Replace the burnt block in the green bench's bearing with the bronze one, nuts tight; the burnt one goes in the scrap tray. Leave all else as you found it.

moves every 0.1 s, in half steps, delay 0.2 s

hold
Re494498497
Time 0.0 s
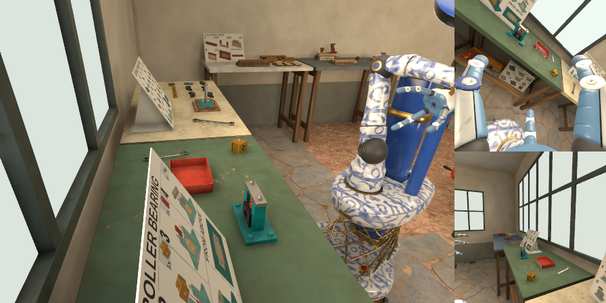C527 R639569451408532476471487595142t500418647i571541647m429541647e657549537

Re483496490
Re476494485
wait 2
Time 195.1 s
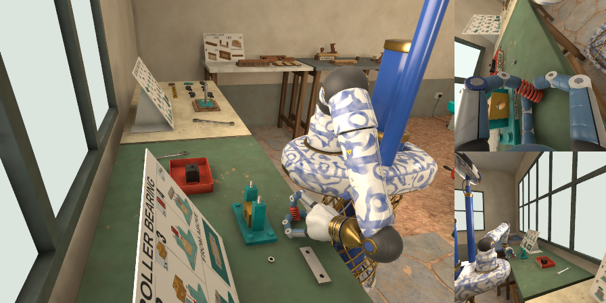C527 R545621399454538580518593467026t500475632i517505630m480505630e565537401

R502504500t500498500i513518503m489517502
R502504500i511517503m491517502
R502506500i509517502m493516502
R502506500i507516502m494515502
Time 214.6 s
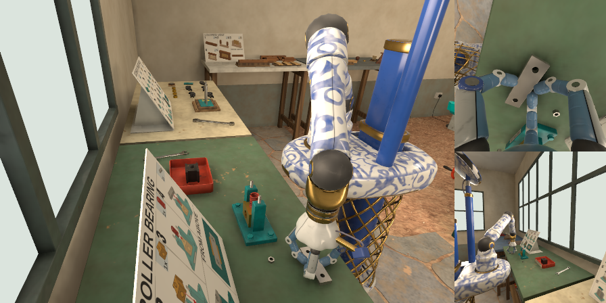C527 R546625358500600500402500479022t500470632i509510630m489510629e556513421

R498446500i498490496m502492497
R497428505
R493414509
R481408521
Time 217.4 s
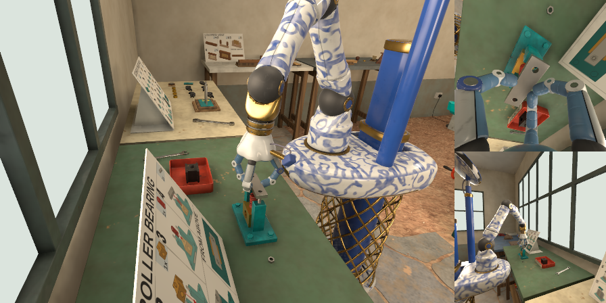C527 R515597392494600499403494478021t500470632i507509629m491509628e557493451

R500504502
hold
R500500500
Rm502493497
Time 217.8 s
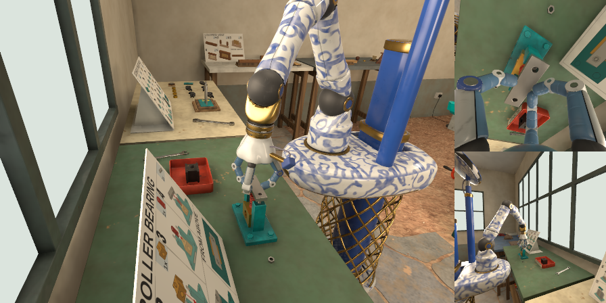C527 R515598392494600499403494478021t500470632i507509629m491509629e556494451

hold
hold
R500504500
R500508500t500511494i499491496
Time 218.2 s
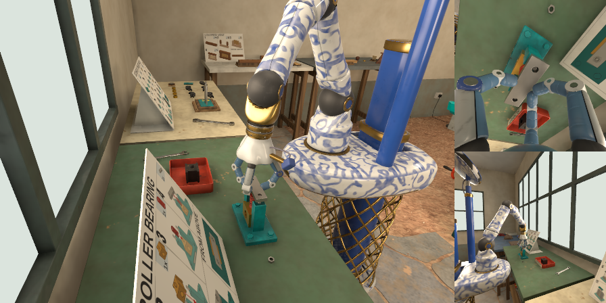C527 R515599392494600499403494478020t500469632i507509629m491509629e556494451

R500512500
R500512502
R500508502
R500506500m501492497
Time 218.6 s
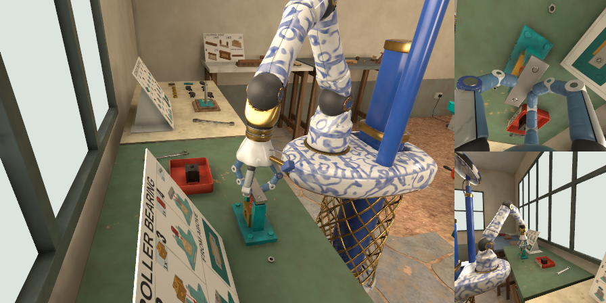C527 R515601392494600499403494478020t500469632i507509629m491509629e555494450

hold
hold
hold
R502500500t500506497i499496498m501497498
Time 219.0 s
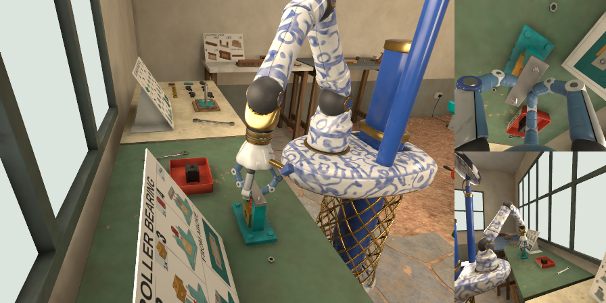C527 R515602392494600499403494478020t500469632i507509629m491509629e555495450

Rt500501500i499500500m501500500
Rt500499500i501500500m499500500
Rt500499502i502501500m498501500
Rt500498504i503501500m497501500
Ri504501500m497501500
Rt500493509i513505502m487506502
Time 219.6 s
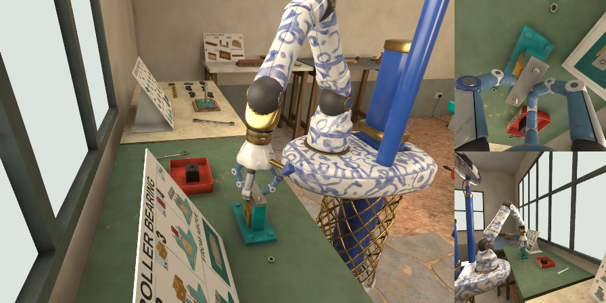C527 R515602392494600499403494478023t500467634i508510629m490510629e555495450

Rt500491510i519508508m482508508
Rt500494506i517507508
Rt500499500i511504505m490504505
Rt500502497
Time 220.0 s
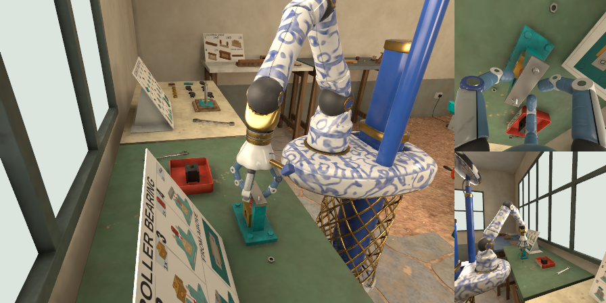C527 R515602392494600499403494478053t500458645i526517636m474517635e555495450

Rt500503495
Rt500502495i502500500
Rt500503495i501500500
hold
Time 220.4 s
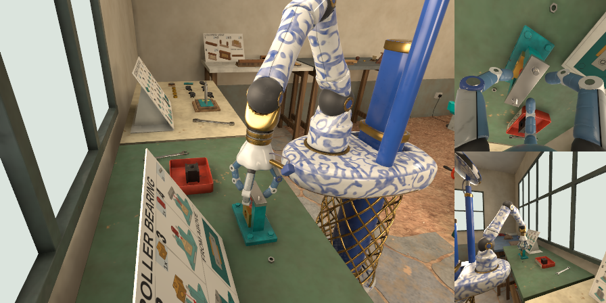C527 R515602392494600499403494478057t500461641i530518637m469518637e555495450

hold
R500498500
hold
R500496500
R500490500
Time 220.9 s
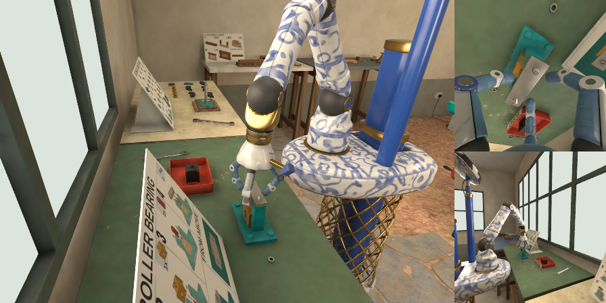C527 R515602392494600499403494478055t500464637i531518637m469518637e555495450

R500480502500498500500
R501470506500496500500
R502464518500488500500
R507464535502476498500
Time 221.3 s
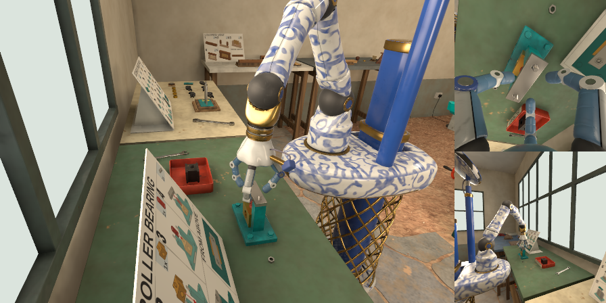C527 R515598393494600499403494477055t500464637i531518637m469518637e557493451

R512476559501460494500
R515494579503444494500
R516516591503434494500
R519536592503430495500
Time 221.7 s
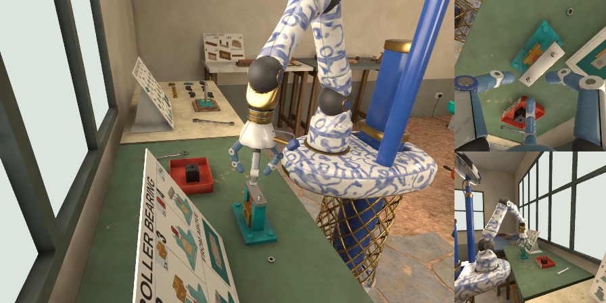C527 R518593405497600499414497450055t500464637i531518637m469518637e562488460

R517552582502432498500
R515562567502442498500
R510566547502458500500
R506566529502474500500
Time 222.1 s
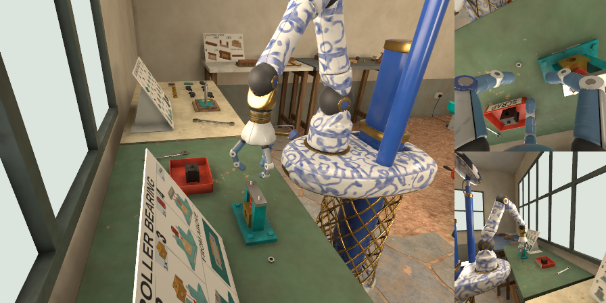C527 R522606424500600500451500413056t500464637i531518637m469518637e563487466

R504556514500488500500
R503548504500496500500
R500536502
R500524502
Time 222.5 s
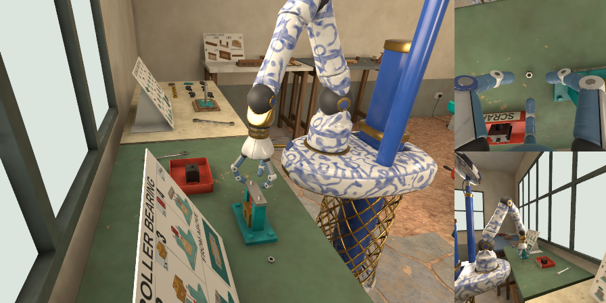C527 R523617426500600500459500409056t500464637i531518637m469518637e555491465

R500512500
R500504500
hold
hold
